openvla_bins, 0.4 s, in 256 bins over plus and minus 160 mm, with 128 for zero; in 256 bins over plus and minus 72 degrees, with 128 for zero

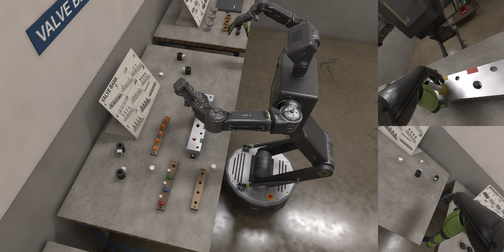R 308 -572 1683, 2 60 80, -97 -18 15, 96, tips 15 -12 123, 23 106 124, 6 106 125, -10 40 66, -21 39 60. L 66 -81 1501, 0 60 80, -99 9 -7, 40, tips 14 -20 124, 24 -75 125, 6 -74 125, -10 -41 60, -22 -40 55. Base. Camera 1212, -1 -61 -80

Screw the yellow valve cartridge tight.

128 128 128 128 128 128 255 128 128 128 128 128 128 128 128 128 128 128 128 128 128 128 128 128 127 127 77 61 101 128 128 128 128 129 128 128 128 128 128 128 129 128 128 129 128 128 128
